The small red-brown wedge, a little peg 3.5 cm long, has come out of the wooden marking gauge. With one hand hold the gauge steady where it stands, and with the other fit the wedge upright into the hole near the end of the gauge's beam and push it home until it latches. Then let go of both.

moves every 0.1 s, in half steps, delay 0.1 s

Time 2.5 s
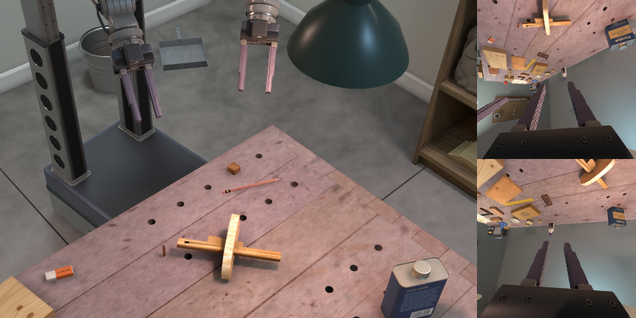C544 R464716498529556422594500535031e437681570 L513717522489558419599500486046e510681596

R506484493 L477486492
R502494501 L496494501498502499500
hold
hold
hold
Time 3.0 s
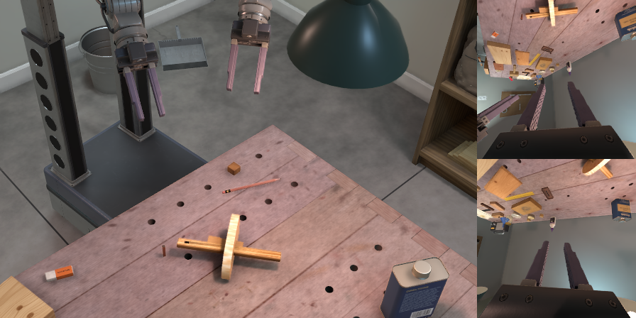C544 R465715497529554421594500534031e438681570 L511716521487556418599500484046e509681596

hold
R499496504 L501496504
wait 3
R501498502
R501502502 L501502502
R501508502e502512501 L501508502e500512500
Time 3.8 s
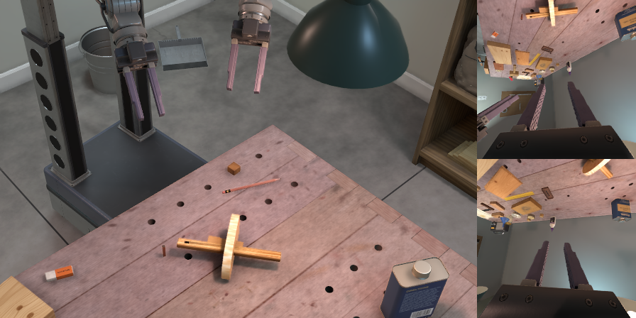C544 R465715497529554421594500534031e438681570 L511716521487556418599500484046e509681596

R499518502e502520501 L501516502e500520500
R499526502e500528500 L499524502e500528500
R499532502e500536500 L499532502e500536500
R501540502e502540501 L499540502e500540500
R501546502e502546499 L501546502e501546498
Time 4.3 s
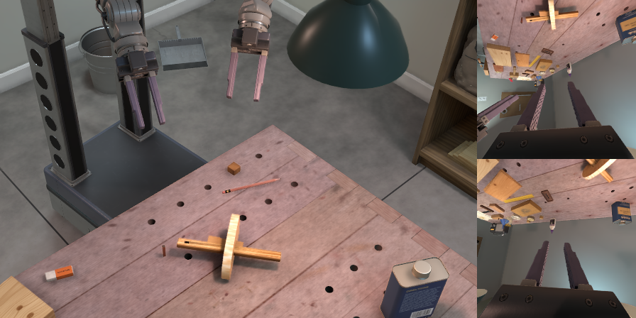C544 R465722497529554421594500534031e438689570 L511724521487556418599500484046e509689596

R501554502e503548497 L501554502e499548498
R499556502e503548497 L501556502e499548496
R499556502e503548497 L499556502e499548496
R499552502e501548498 L499552502e499548498
R501550502e502546501 L499550502e500546500
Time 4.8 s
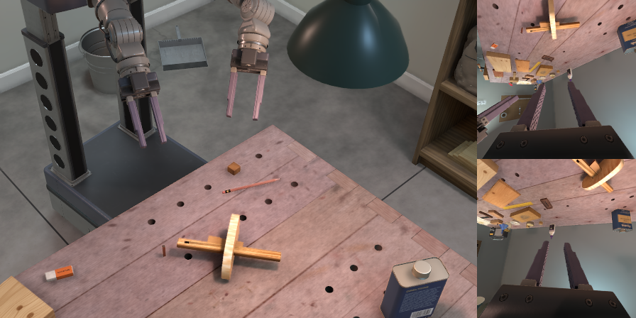C544 R465736497528555421594500534031e438701570 L511737521487557419599500484046e509701595

R501550502e502546501 L499548502e500546500
R501550502e502546501 L501548502e500546500
R499552502e500548500 L501552502e500548500
R499552502e500548500 L501552502e501548498
R499552502e500546500 L499552502e500546500
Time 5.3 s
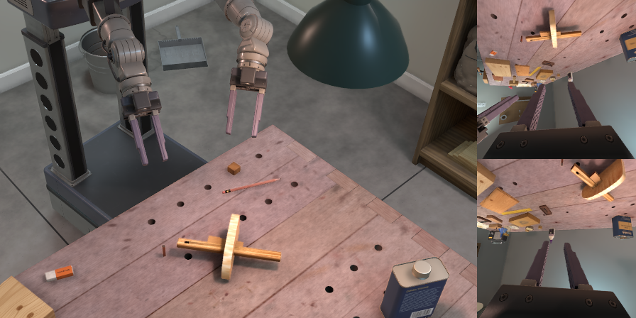C544 R465748497528555421594500534031e438714570 L511750521487557419599500484046e509714595

R499548502e502546501 L499548502e500546500
R499548502e502546501 L499548502e500546500
R501550504e502546501 L501548502e500546500
R501550502e502546501 L501550502e500546500
R501552502e502546499 L501552502e500546500
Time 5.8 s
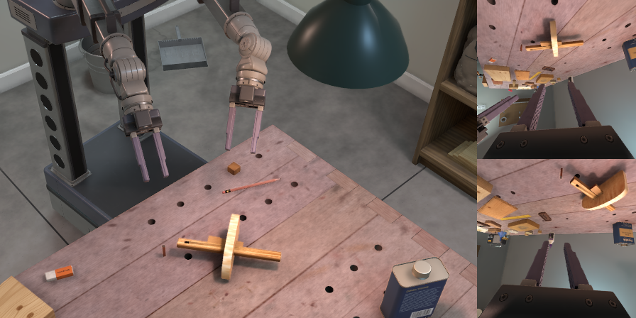C544 R465761497528555421594500534031e438726570 L511762521487557419599500484046e509726596

R499552502e501548498 L499552502e500548500
R499550502e500548500 L499550502e500548500
R499550502e500548500 L499550502e500548500
R499550502e502546501 L501548502e500546500
R499552502e502548499 L501552502e500548500
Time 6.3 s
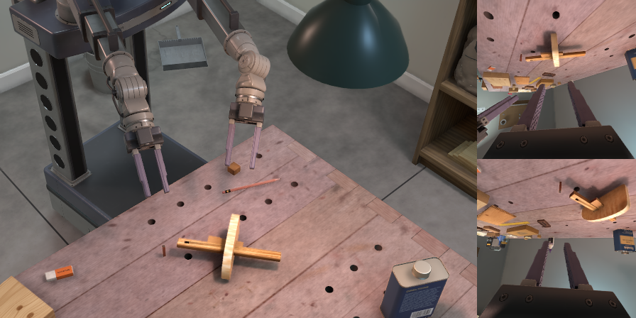C544 R465775497528555421594500534031e438739570 L511776521487557419599500484046e509739595

R501550502e502548501 L501550502e500548500
R501550502e502546501 L499550502e500546500
R501550502e502546501 L499548502e500546500
R499552502e501548498 L499550502e500548500
R499550502e501546498 L499550502e500546500
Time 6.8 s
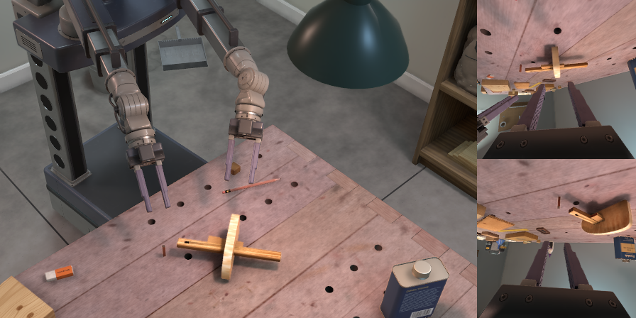C544 R465786497528555421594500534031e438751570 L511787521487557419599500484046e509751596

R499550502e501548498 L499552502e501548498
R499548502e502546501 L499548502e500546500
R499546502e502546501 L501546502e500546500
R501542502e501546502 L501540502e501546502
R502534501e501542502 L501534502e501542504
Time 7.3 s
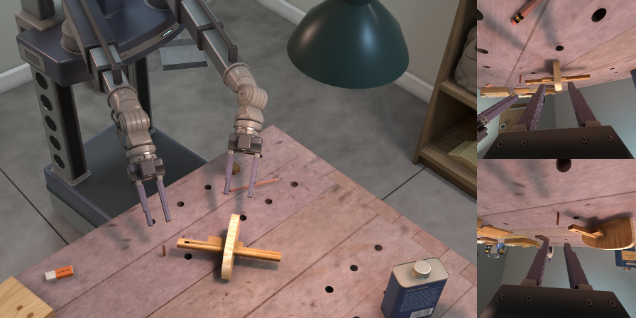C544 R465798497528554421594500534031e438764570 L511799521487556418599500484046e509764596

R502524501e501530502 L499524502e499530502
R499514502e500518500 L500514500e500518500
R499506502e500510500 L500506500e500510500
hold
hold
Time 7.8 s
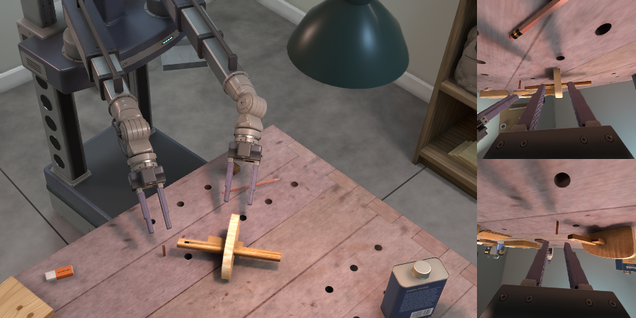C544 R465802497529553420594500534031e438768570 L511803521487556418599500484046e509768596

hold
R503510490507500504490
R506524479513498506500
R510530474517498507500
R508530477517498507500
R505526483515500506500
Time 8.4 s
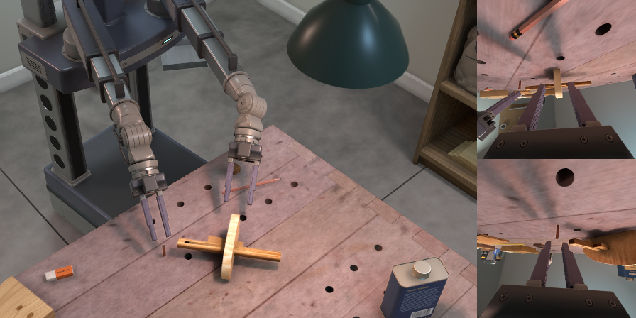C544 R466807493527561426594500535021e441768562 L511803521487556418599500484046e509768596

R503518488511500505500
R501510496508500502500
hold
hold
hold
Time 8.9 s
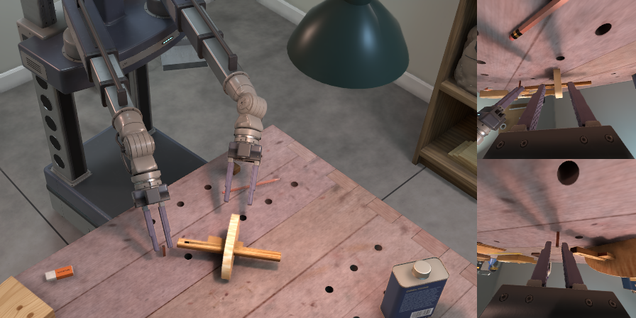C544 R467811491526567431594500535021e442768558 L511803521487556418599500484046e509768596

R499496502500500500479
hold
hold
hold
hold
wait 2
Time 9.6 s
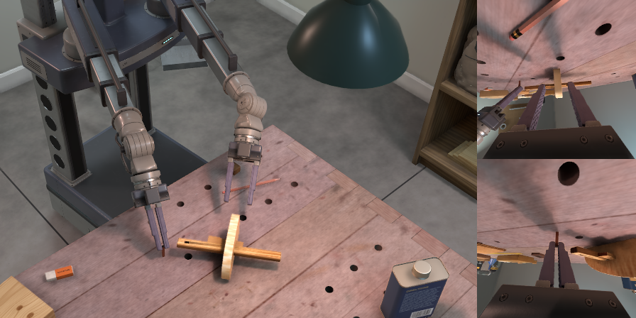C544 R467811491526567431594500535005e442768558 L511803521487556418599500484046e509768596

hold
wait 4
R502496501
hold
hold
hold
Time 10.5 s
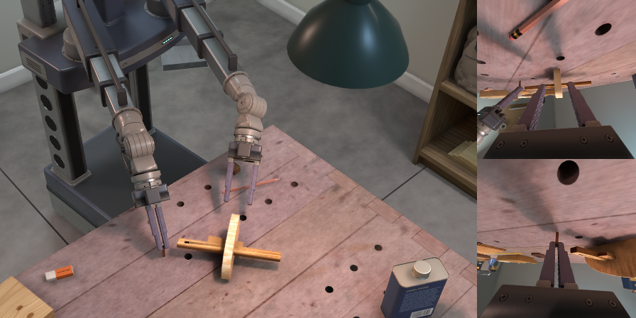C544 R467811491526567431594500535005e442768558 L511803521487556418599500484046e509768596

L501496502
R499486502e502490501 L501486502e499490502
R499472502e502474501 L501472502e499474502
R499458502e502462501 L499458502e500462500
R501456502e502460501 L499456502e500460500
R501466502e502470501 L499466502e499470502
hold
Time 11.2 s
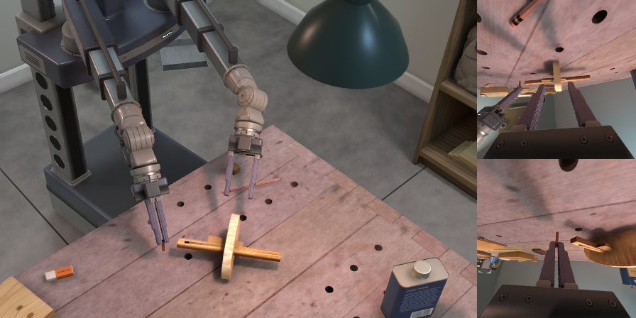C544 R467803491525568431594500535005e442760557 L511796521487556418599500484046e509760596

hold
R500498500
hold
hold
R503488503494492498500 L498498493
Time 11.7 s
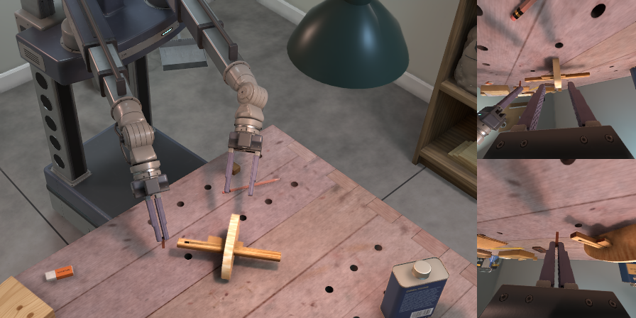C544 R467803491526567431594500535005e442760557 L511795521487556418599500484046e509760596

R505478504488484497500 L497500482502500501500
R509474505485474496500 L496502472
R511474505487468496500 L495504467504500499500
R513478506488464497500 L494506461504500499500
R513480506490462497500 L494506455504500499500
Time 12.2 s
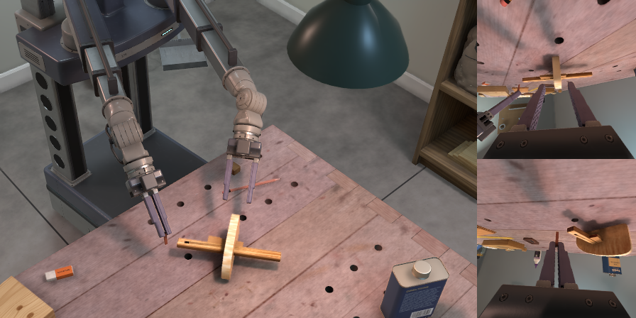C544 R469798491543560432584502555005e435760558 L509796514487558420599500484046e508760588

R515486506492462498500 L493508450504500499500
R513488506494462498500 L492510448506500500500
R515492506494460498500 L492510448506500500500
R515494506496460501500 L491510450506500500500
R517496507496460501500 L494510457507500498500
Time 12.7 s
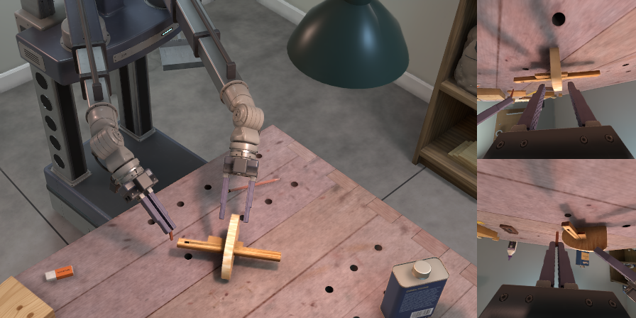C544 R473796492564556448561504579005e427760550 L507800500487562423599500484046e507760573

R517494507498460501500 L494508461509500498500
R517496507498460501500 L495510467509500498500
R517500507497462503500 L496510472506500500500
R519506507496462505500 L496510478506500500500
R519508507498464508500 L499510483507500498491
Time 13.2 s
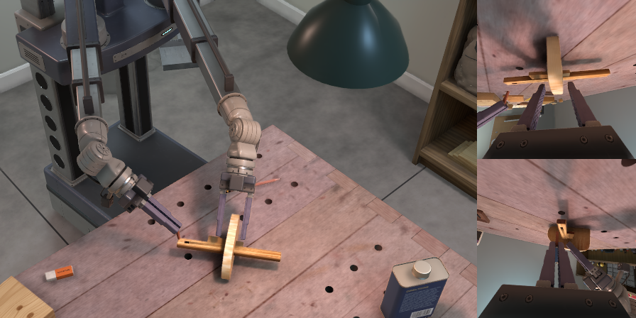C544 R477796494577557470531508595005e424760537 L506803492488567427599500484046e506760562

R517510505499472510500 L499508489509500498500
R513512504499482510500 L498506493508500500500
R509508505498492508500 L499502498504500499500
L500500500
hold
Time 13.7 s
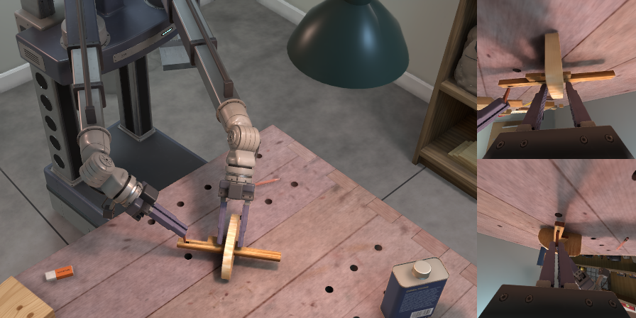C544 R480799494576562481516510598005e427760531 L506805489489571431599500484037e505760557

hold
hold
hold
R501496502
hold
hold
hold
L501496502500500500463
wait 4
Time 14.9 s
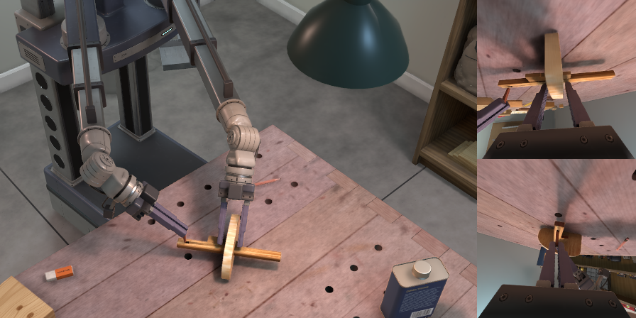C544 R480799494576562481516510598005e427760531 L506805489489571431599500484022e505760557

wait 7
L499496502
hold
hold
R499500502500502500500
R499502504501502502500
R501502504
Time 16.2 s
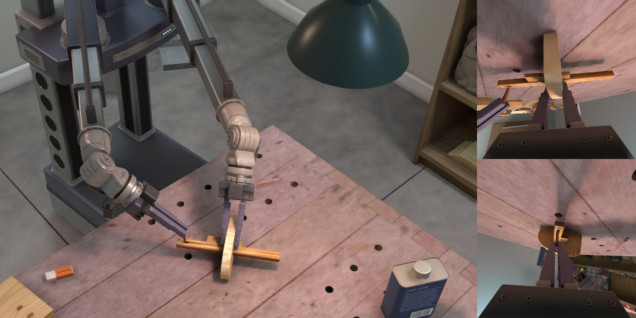C544 R480799494576562481517510598005e427760531 L506805489489571431599500484020e505760557

R501502504501500502500
hold
R501498504
R500498506
R500498506502500501500
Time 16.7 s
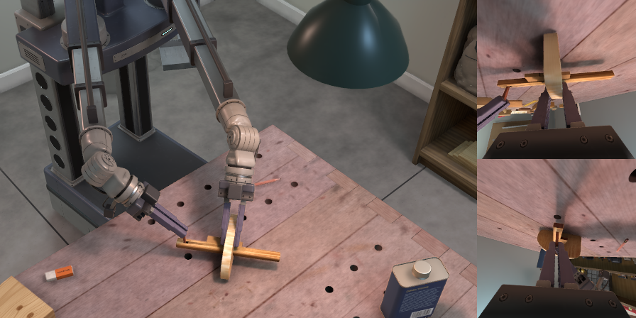C544 R480800495575563481517510598005e427760531 L506805489489571431599500484020e505760557

R499500504506500500500
R500502500510500501500
L499496502499498502500
hold
L499496502
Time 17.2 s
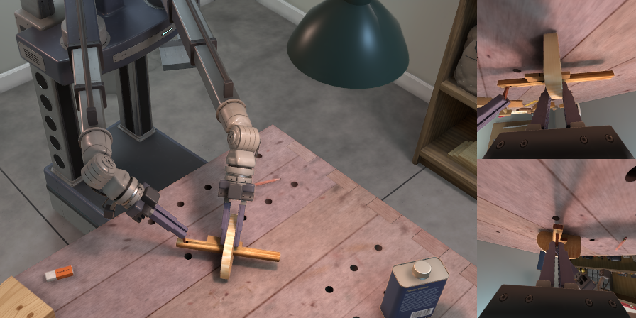C544 R480801494575565484517505598005e428760529 L506805490488571431599500484020e505760557

hold
hold
R502500501504500501500 L502498501
R502504499510500503500 L502500501502500501500
R504506499510500503500
R504508499507500504500 L501502502
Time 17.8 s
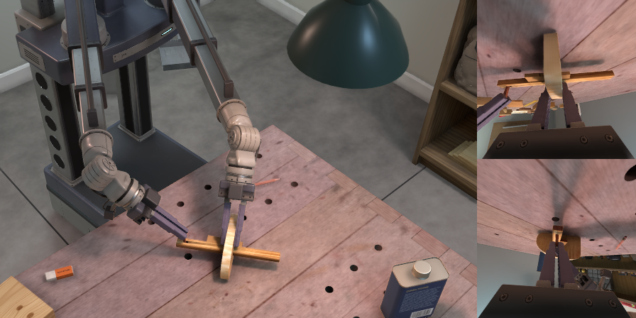C544 R480802494573567487517500599005e429760527 L506805489488571431599501483020e506760557

R502510501504500507500 L502504501504498501500
R502510501502500507500 L502508501506498502500
R501510502500500506500 L504512499508500502500
R502512501500500506500 L507514498509500505500
R502514501502500509500 L507516498511498505500
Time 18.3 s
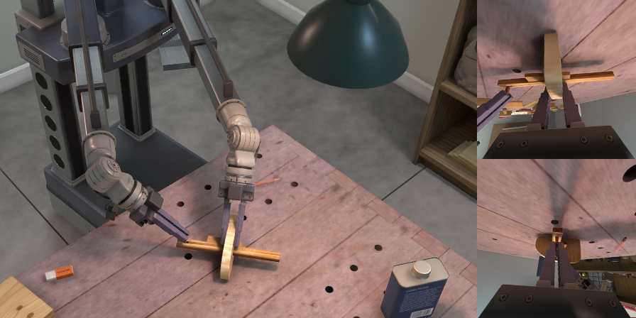C544 R480803494571569487517500598005e431760526 L506805489488572432599500483020e506760555

R504516499 L507518496513498506500
R504518499504498509500 L510520494
R504520499 L510520494510500507500
R505520497
R505518497502500507500
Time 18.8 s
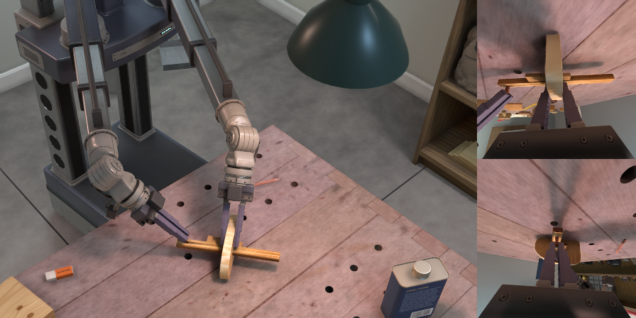C544 R480804494569572488517500599005e432760525 L505805490489574434599500484020e506760554

R505514495501500504500 L510516494507500506500
R505508497500498500500 L510514494505500505500
R503502497501498496500 L507508496500500506500
R501500496501500496500 L505504497497500503500
R501502496501500498500 L504502499
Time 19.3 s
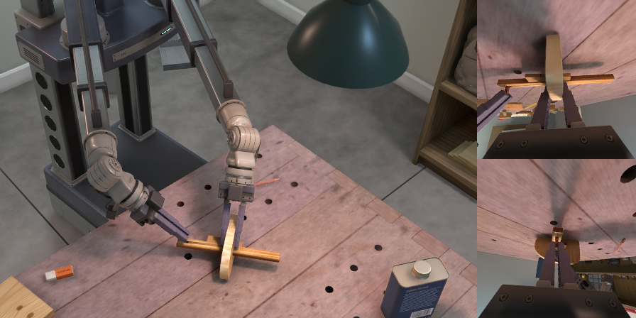C544 R480803494571570488517499599005e431760525 L506806490488574433599500483020e506760555

hold
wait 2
R503506497499500504500 L504504499503498505500
R503510497500500506500 L505508497505498505500
R503514497502500509500 L507512496509498507500
R503516497502500509500 L510514494510498509500
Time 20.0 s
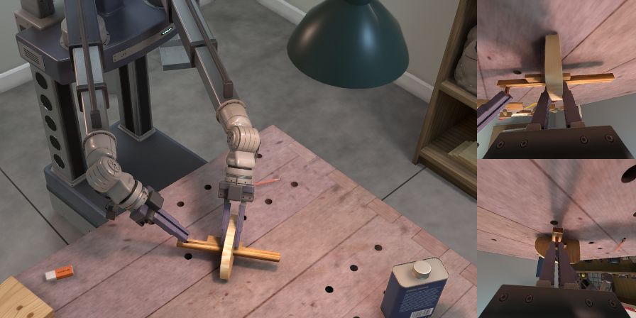C544 R480804494570570488517500599005e431760525 L506806490489573433599499483020e505760555

R503518497501500511500 L510518494512498510500
R503520497501500511500 L511520497514496510500
R503520497501500511500 L511522499
R505520495 L513522499513498512500
R505520495502500509500
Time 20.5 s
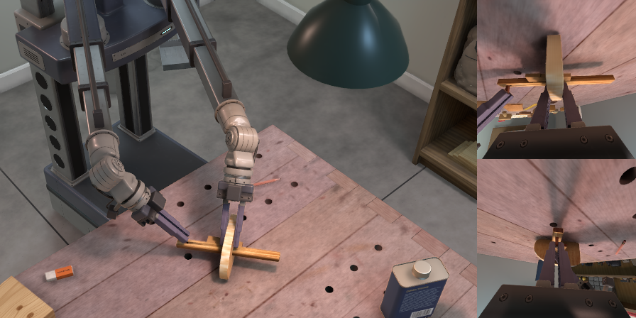C544 R480805494567573488517500598005e433760525 L505806490490574434599498483020e505760554

R505514495501500504500 L512520495511498513500
R504506495500500500500 L512516495507498512500
R502500494499500496500 L509510496504498509500
R502498494499498496500 L505504497499498504500
R499500496501500498500 L504502499498498501500
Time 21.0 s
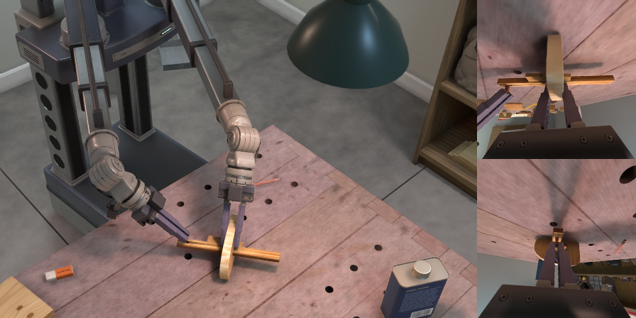C544 R481804494570571488517500599005e432760525 L506806490488574433599500483020e506760555

R499502496500500500500
R501504498
R501504498
hold
R501500498500500500500 L500500500
R499496498501500496500 L498498501499498502500
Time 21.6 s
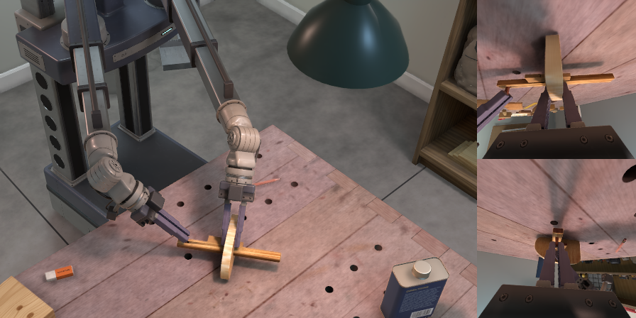C544 R481804494570570488517500599005e431760526 L506806490489573433599500483020e506760555

R499494498499500496500 L498498501498498501500
R500494500499500496500 L496498501
R500494500
L496498499499500498500
hold
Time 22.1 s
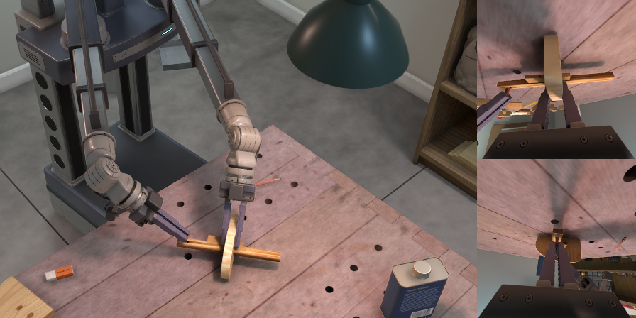C544 R480803494572568488517500599005e430760526 L506806490489573432599501484020e506760556

hold
R501498502500500500500
R499500502500500500515 L498498499498500499517
hold
hold
hold
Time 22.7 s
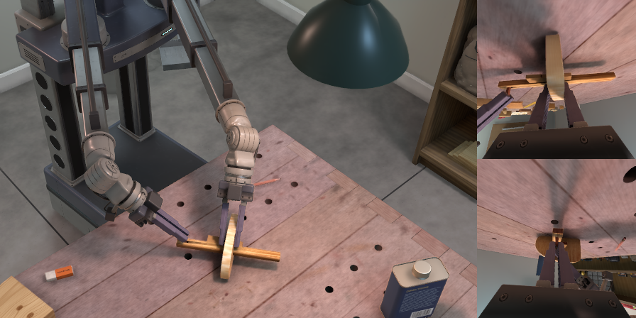C544 R480803494572568488516500599011e430760526 L505806490489572432599500484034e505760557

hold
hold
R499496502500500500536 L503496503500500500528
R495488503499500496500 L503486511494500500500
R489480503498500491500 L504474522487500503500
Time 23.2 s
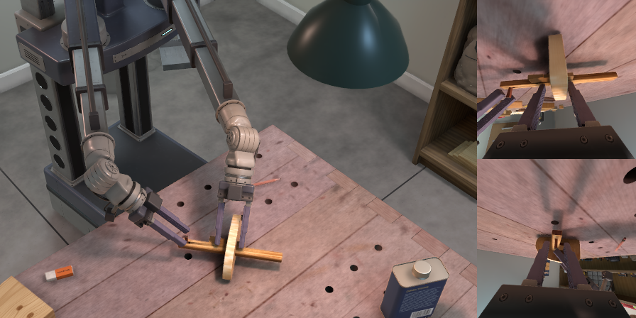C544 R480803494573567488516499599038e429760526 L506805490489571431599500484054e505760558

R479470507496502486500 L505462535481500503500
R474466509496500484500 L508456546478500504500
R466464509497500482500 L510452559476500504500
R460464508497500482500 L513452566476500504500
R460470509496500486500 L509460563479500502500
